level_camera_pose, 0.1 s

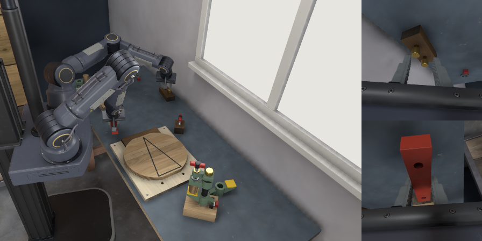R -269 955 1172, -15 85 51, -96 0 -27, 30. L -7 897 1476, 4 87 49, -100 0 9, 38. Base. Camera 1020, 5 61 79, 100 -9 0
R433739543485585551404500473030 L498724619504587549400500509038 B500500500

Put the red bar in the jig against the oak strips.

R446737543489585552402500479000 L500725625513584553403500524038
